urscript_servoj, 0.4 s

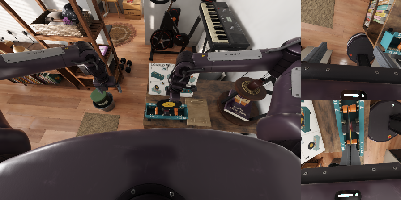R joints 93 40 -110 115 -72 -6 78, 400 -146 1049, 1 0 -100, -100 9 -1, 1. L joints 96 47 -113 100 -71 1 142, 476 236 1052, 0 0 -100, 0 -100 0, 110. Torso joints 917. Base. Camera 120 -2 1607, 45 -2 -89, -5 -100 0
servoj([1.6179, 0.7039, -1.9226, 2.0046, -1.2614, -0.1134, 1.3666]) # right
rq_move(253) # right
servoj([1.6693, 0.8257, -1.9703, 1.7378, -1.2354, 0.0117, 2.4722]) # left
rq_move(0) # left
set_torso([0.917])
set_base([0.000, 0.000, 0.0000])

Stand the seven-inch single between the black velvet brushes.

servoj([1.6090, 0.7041, -1.9273, 1.9974, -1.2538, -0.1216, 1.3586]) # right
rq_move(255) # right
